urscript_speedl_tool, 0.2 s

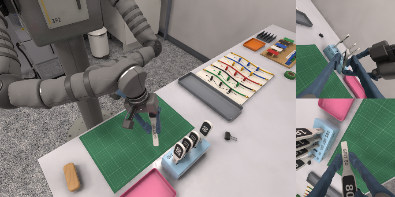R 46 542 340, 34 94 -6, -93 34 16, 19. L 22 496 418, 85 9 -52, -35 -64 -69, 28. Camera 650, 4 74 67, 100 -5 0

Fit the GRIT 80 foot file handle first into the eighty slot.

speedl(in_tool([0.000, 0.000, 0.000, 0.00, 0.00, 0.00]), a=5) # right
rq_move(255) # right
speedl(in_tool([-0.001, 0.000, 0.008, 0.00, 0.00, 0.00]), a=5) # left
rq_move(198) # left
